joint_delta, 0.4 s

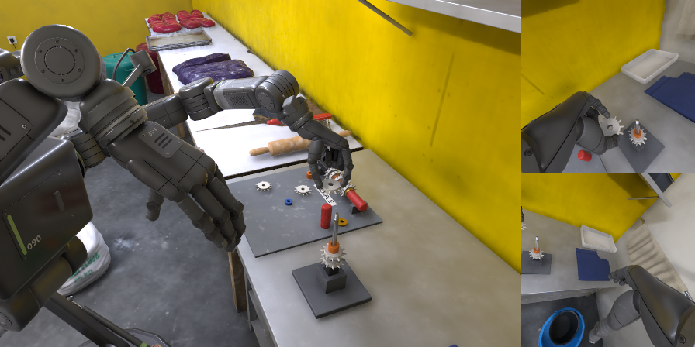R joints 131 24 -80 68 -95 98 -136, 551 -132 424, 0 0 -100, 100 0 0, 96, tips 15 -12 123, 21 106 124, 4 106 125, -13 107 122, -28 104 102. L joints 112 37 -86 68 79 -69 60, 681 220 269, 14 -35 -93, -94 -33 -2, 22, tips 16 -23 125, 15 -73 126, 7 -45 63, -10 -43 56, -22 -42 51. Torso joints 241. Base. Camera 750 -445 731, -27 79 -55, 95 30 -4

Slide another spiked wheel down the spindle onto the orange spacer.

R500501500501500500501500 L499463504454496503496485t500488497i501512498m500500500r500500500l501501501 B500500500
